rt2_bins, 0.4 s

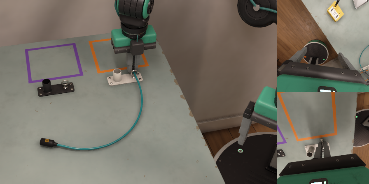R 262 -516 25, 1 0 -100, -71 70 0, 6. L 494 -83 199, 0 0 -100, 0 -100 0, 110. Camera 1044 -74 812, -63 -34 -70, -50 86 4

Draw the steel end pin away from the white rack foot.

0 121 116 127 130 127 145 255 128 128 128 128 128 128 0
